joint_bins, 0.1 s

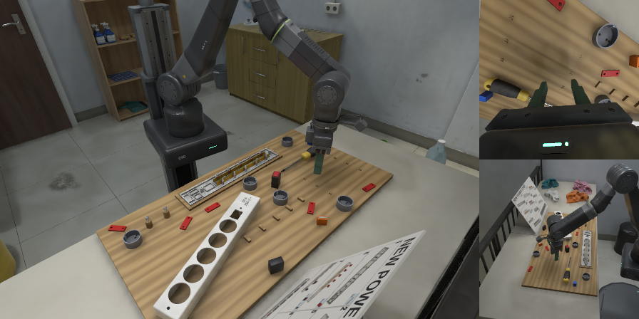R joints -30 46 78 0 56 -12, 565 212 72, 0 -1 -100, 67 -74 1, 47. Torso joints 424. Base. Camera 1012 -306 556, -71 41 -58, 52 86 -3

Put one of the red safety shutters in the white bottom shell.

127 137 109 128 139 154 120 128 128 128 128
